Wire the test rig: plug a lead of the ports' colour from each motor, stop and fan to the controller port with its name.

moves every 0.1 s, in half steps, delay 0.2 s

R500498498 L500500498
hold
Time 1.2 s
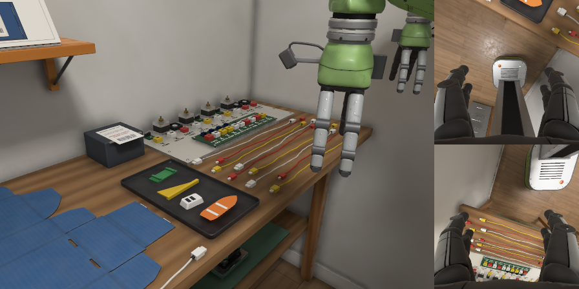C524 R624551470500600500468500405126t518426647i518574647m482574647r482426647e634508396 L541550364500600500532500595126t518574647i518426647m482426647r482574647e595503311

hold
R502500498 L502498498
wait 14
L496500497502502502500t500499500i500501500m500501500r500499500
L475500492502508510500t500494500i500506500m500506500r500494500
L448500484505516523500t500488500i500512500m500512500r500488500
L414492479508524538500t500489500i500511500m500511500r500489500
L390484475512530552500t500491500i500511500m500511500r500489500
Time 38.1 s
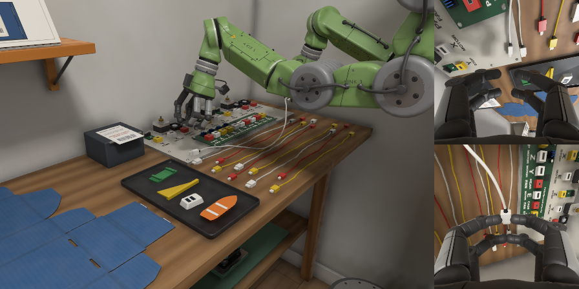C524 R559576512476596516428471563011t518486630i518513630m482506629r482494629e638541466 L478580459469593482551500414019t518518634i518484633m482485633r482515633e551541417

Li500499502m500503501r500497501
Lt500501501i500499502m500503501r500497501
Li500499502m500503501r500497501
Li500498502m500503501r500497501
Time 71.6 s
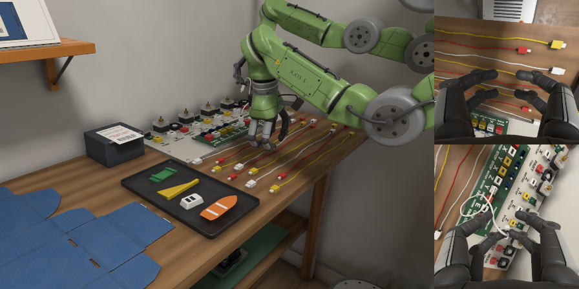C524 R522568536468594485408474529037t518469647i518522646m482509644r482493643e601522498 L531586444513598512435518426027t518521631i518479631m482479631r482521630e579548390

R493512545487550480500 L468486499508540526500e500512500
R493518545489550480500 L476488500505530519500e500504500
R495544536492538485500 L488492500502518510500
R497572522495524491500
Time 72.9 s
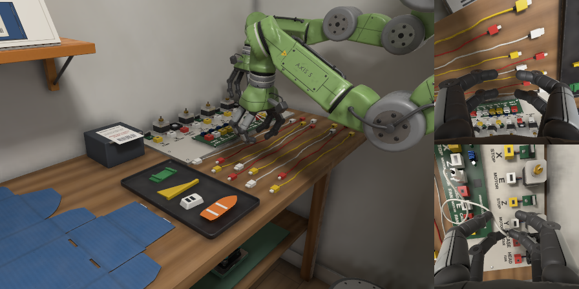C524 R519584549480597486430496571037t518469647i518522646m482509644r482493643e591517508 L523582444499599516413507452027t518521631i518479631m482479631r482521630e579550389

R484510514499488504500
R486510512499490504500
R491504507501494504500
R500504502
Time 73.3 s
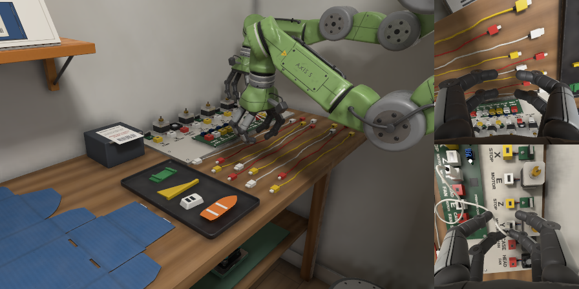C524 R517586551479596484426495567037t518469647i518522646m482509644r482493643e589516511 L523583444499599516413506452027t518521631i518479631m482479631r482521630e579550389

hold
R504500499
hold
hold
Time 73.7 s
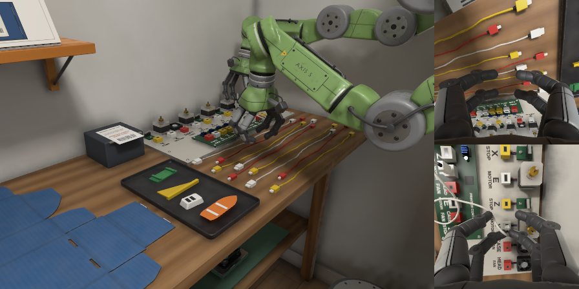C524 R515587552478596484425494565037t518469647i518522646m482509644r482493643e588516512 L523582444499599516413507452027t518521631i518479631m482479631r482521630e579550389

hold
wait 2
R503498494500498500500
R501500494500496500500
R503502496
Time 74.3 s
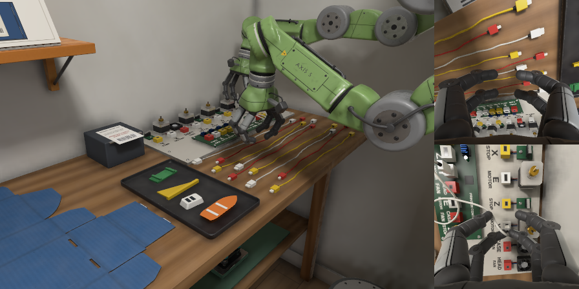C524 R515587552478596484425493565037t518469647i518522646m482509644r482493643e588516512 L523582444499599516413507452027t518521631i518479631m482479631r482521630e579550389

R502502498
R504504499
R504504501
R504504501
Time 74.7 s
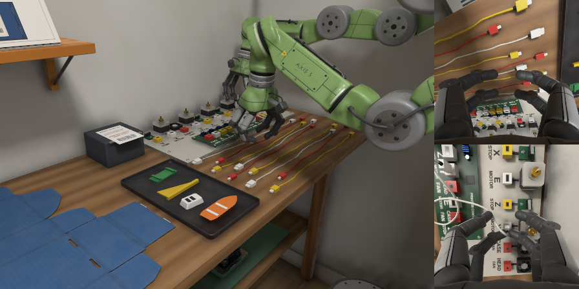C524 R515588552478596483424494564037t518469647i518522646m482509644r482493643e587516512 L523582444499599516413507452027t518521631i518479631m482479631r482521630e579550389

R504504499
hold
hold
R500514498498502500500
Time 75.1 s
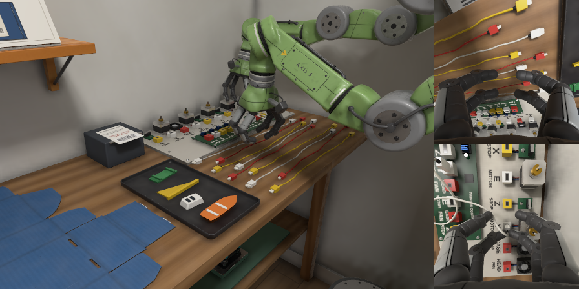C524 R516589552478596484424493564037t518469647i518522646m482509643r482493643e588516512 L523582444499599516413507452027t518521631i518479631m482479631r482521630e579550389

R500524498498506498500
R503530494 L500500500
R505538491
R505540491
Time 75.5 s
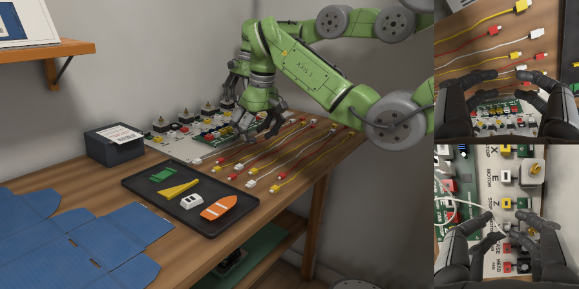C524 R515589552478596484425494566037t518469647i518522646m482510643r482493642e587516513 L523582444499599516413506452027t518521631i518479631m482479631r482521630e579550389

R505536491
R508536489
Re504530501
Re502528500
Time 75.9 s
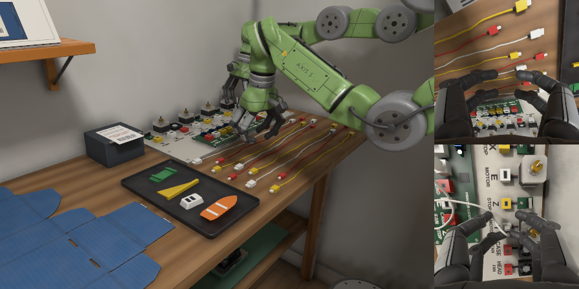C524 R515591552478596486425493566037t518469647i518522646m482511642r482494641e587517512 L523582444499599516413507452027t518521631i518479631m482479631r482521630e579550389

hold
hold
R505520495e499506504
R502508498e497498508 Le500498500
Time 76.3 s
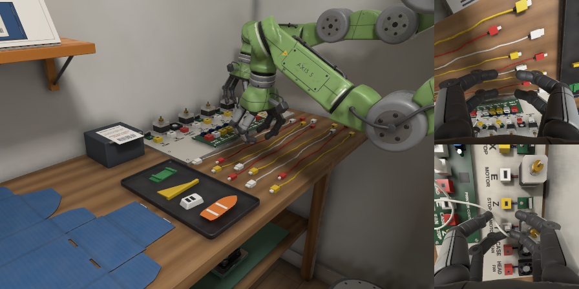C524 R515591552478596486425492566037t518469647i518522646m482511642r482494641e587518512 L523582444499599516413507452027t518521631i518479631m482479631r482521630e579550389

R502502498494500499500e497496506
R503498496e502498502
Re502500500
hold
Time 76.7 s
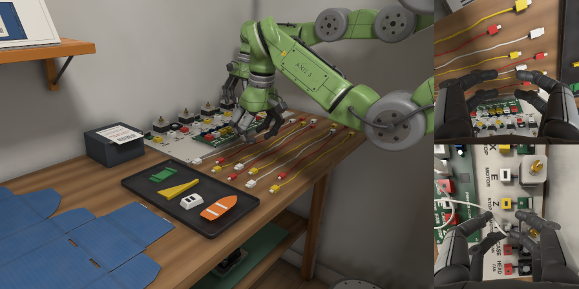C524 R515591552479596484425495566037t518469647i518522646m482510643r482493642e586518513 L523583444499599516413507452027t518521631i518479631m482479631r482521630e579549389

hold
R503500496
Rt500501498i500506492m500498492r500500492
Rt500494492i500515492m500534491r500461492
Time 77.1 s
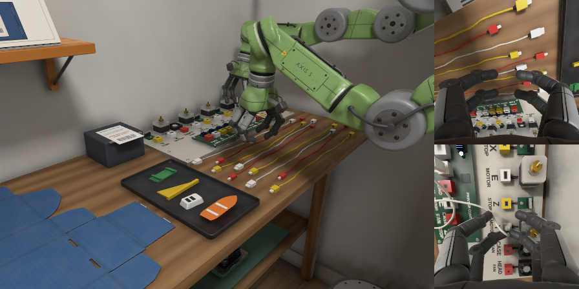C524 R515591552479596483425495566037t518469647i518522646m482510643r482494642e587518513 L523582444499599516413507452027t518521631i518479631m482479631r482521630e579549389

R503494496t500488499i500520501m500545497r500449498
R505484497t500485503i500520506m500540504r500458506
R502472498m500530506r500486507
R508456503505498497500i500505502m500527505r500502506
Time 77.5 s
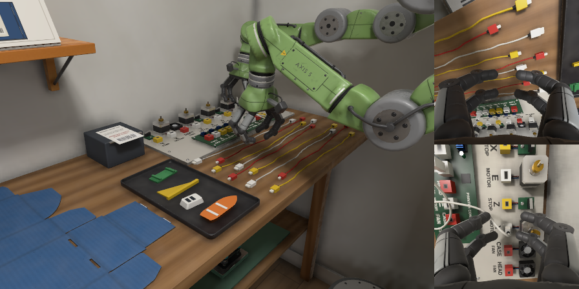C524 R516591552479596483426496567062t518460644i518539643m482531639r482456639e588518512 L523582444499599516413507452027t518521631i518479631m482479631r482521630e579549389

R521444507509498491500m500521503r500506504e507494491
R534428515514498488500
R545420521517498484500m500500501
R551412524519500483500m500488501
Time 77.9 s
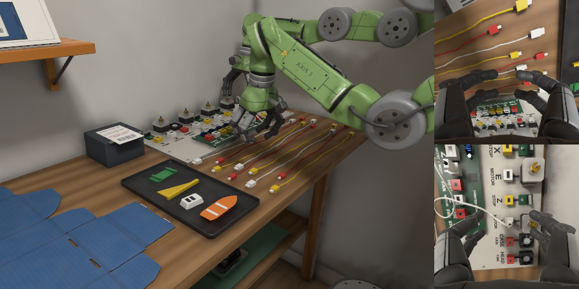C524 R519582553482598487425495566078t518453647i518547647m482560646r482452646e590517510 L523583444499599516413507452027t518521631i518479631m482479631r482521630e579549389

R549412524519500485500m500486501
R540424516514500488500e505474497
R527440508507500491500m500495500e500482500
R514462504505500495500e496490501
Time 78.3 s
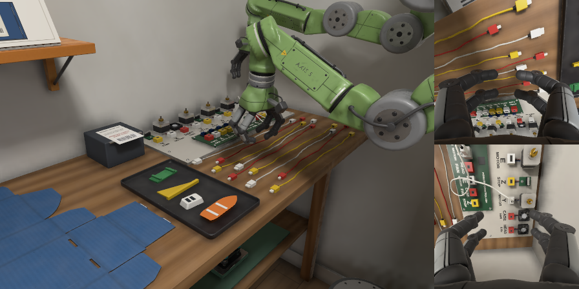C524 R529564558492600500424494565078t518453647i518547647m482550647r482453647e592512508 L523582444499599516413507452027t518521631i518479631m482479631r482521630e579549389

R506484501e496494501
R504496499500500498500e496498501
Re495498503
hold
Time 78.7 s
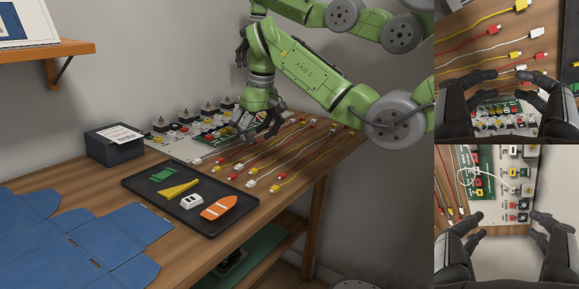C524 R531558559495600503424495565078t518453647i518547647m482547646r482453647e592510508 L523582444499599516413507452027t518521631i518479631m482479631r482521630e579549389

R505498497 L500498498502498500500
R520498487502500502500 L490500500502490502500t500499500i500501500m500501500r500499500
R542498474505500505500 L479500503499478504500
R567498460507500509500 L467500507499464508500
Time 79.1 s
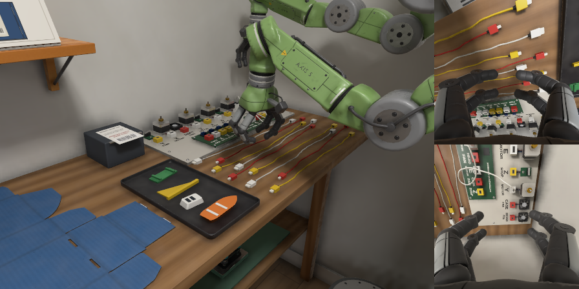C524 R532558559496600503424495565078t518453647i518547647m482547646r482453647e593512507 L522582444498599516413507451027t518521631i518479631m482479631r482521630e579549389

R585494448509500509500 L458498510498452510500
R596494442509500509500e589558435 L454500511500448510500e486500512
R598496440509498509500 L452500511500446510500
R594502440509486509500 L450500509498444512500
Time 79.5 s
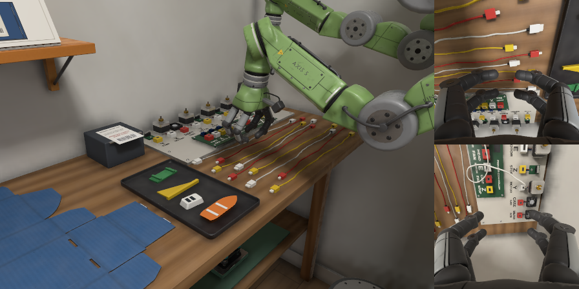C524 R546557551489599509425486564078t518453647i518547647m482547646r482453647e609524495 L514583446489599514430502428025t518520631i518480631m482480631r482520630e576550392

R591508437509474507500 L452500509498444512500
R572516440508460503500e549520459 L456500507500446512500e474514526
R552522449508450499500 L459498504500446510500
R534526461509444497500 L459498502500446510500
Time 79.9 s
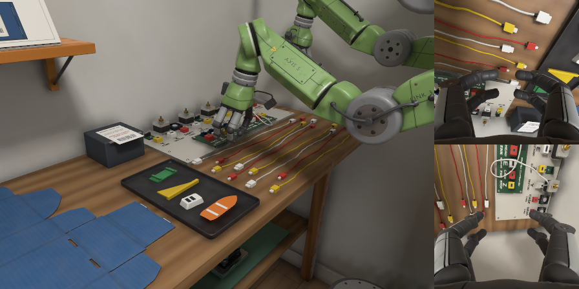C524 R564558538480597514419475553078t518453647i518547647m482547646r482453647e627533480 L504583448478597506463498407025t518520631i518480631m482480631r482520630e571550397

R522530465507442495500 L464500499498446510500
R515528470505442493500 L468498497498446512500
R514528472505442493500 L470498495498446512500
R514526474507444495500 L471500493500446512500
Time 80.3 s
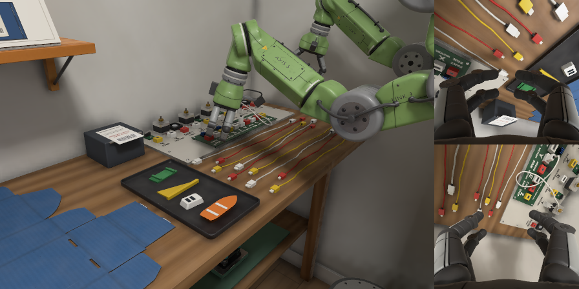C524 R570563530477597512404475516078t518453647i518547647m482547646r482453647e634539474 L495583448471596495502496400025t518520631i518480631m482480631r482520630e566549402

R516526472507444495500 L470506495500446510500
R516526472507444495500 L468516497498446510500
R518528472507442495500 L466524499498446510500
R518528476507444495500 L468540499500450510500
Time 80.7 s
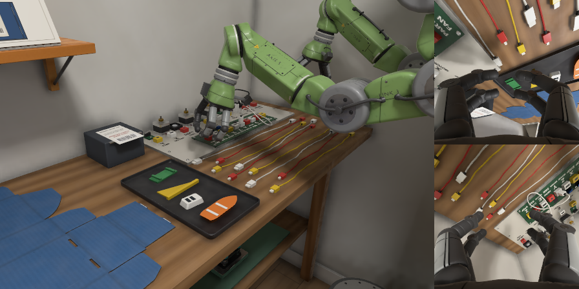C524 R573569524477597507406480474078t518453647i518547647m482547646r482453647e637544471 L489584447469593482541497409025t518520631i518480631m482480631r482520630e561546407

R520528475505444493500 L470552499500456510500
R520526475505444493500 L480546499499472506500
R520526475507444495500e517508484 L492528499
R522526475507444495500e519506479
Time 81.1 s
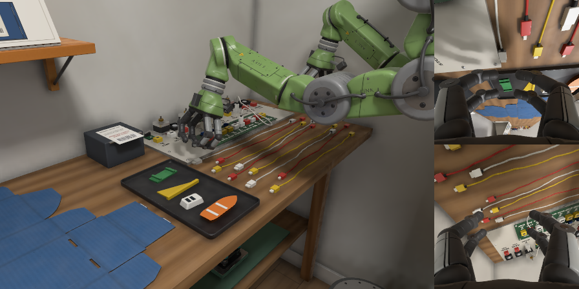C524 R577575519479598502423485438078t518453647i518547647m482547646r482453647e640548468 L482593447471591471570499428025t518520631i518480631m482480631r482520630e555546412

R524526473507446495500e519502481
R519522479505454497500
R515516484505466497500 L502500500
R507508493502482498500
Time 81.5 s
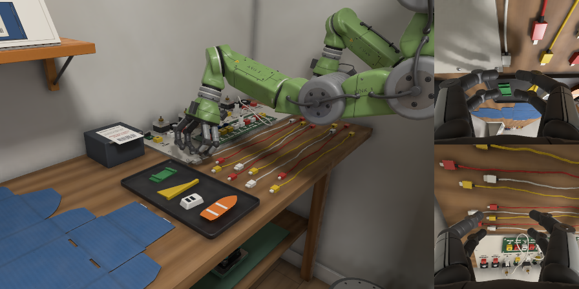C524 R581581514482598500453491412078t518453647i518547647m482547646r482453647e644549464 L481595447471591470571500430025t518520631i518480631m482480631r482520630e555546412

hold
hold
R502500498500500500500
hold
